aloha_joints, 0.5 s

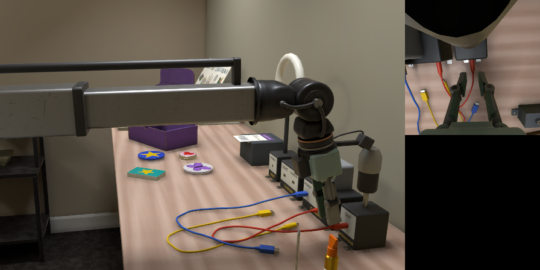R joints 5 92 239 261 1 -77 -3, 1064 -83 71, 26 -1 -97, -4 -100 0, 25. Torso joints 574. Base. Camera 656 -770 408, 22 95 -24, 98 -22 1
[0.084, 1.599, 0.239, 0.261, 0.014, -1.340, -0.048, 0.26, 0.574, 0.000, 0.000, 0.000]

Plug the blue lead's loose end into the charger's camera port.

[0.063, 1.588, 0.184, 0.205, -0.085, -1.341, 0.341, 0.26, 0.574, 0.000, 0.000, 0.000]
